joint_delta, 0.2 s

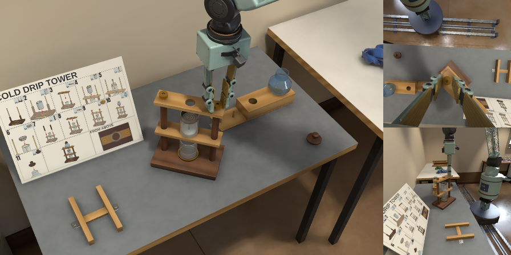R joints 1 27 103 0 51 -148, 754 -7 294, 0 0 -100, 54 84 0, 35. Torso joints 27. Base. Camera 300 893 1275, 35 -58 -74, -84 -54 3

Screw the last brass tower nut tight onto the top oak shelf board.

R500500500500500535486 B500500500
